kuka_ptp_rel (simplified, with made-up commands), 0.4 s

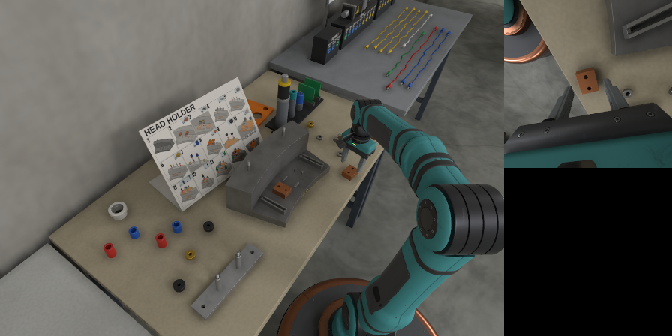R joints 20 -11 123 0 68 47, 493 -157 60, 0 0 -100, 92 40 0, 56. Base. Camera -211 488 949, 65 -24 -72, -35 -94 1

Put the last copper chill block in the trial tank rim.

PTP_REL {A1 -0.02, A2 0.16, A3 0.55, A4 -0.26, A5 -0.93, A6 -0.62}
